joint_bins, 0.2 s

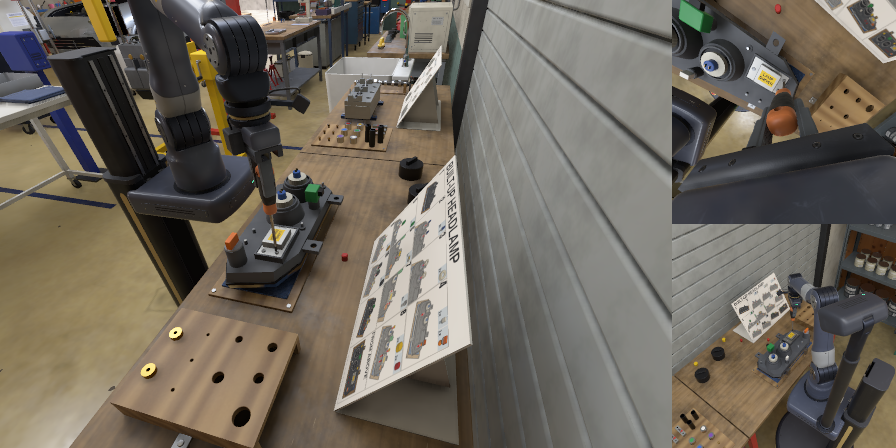R joints 37 22 84 0 74 -84, 400 -254 1118, 0 0 -100, 73 -68 0, 32. Torso joints 561. Base. Camera 649 -701 1417, -20 76 -63, 97 23 -3

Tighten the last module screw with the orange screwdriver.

129 128 129 130 127 64 0 128 128 128 128
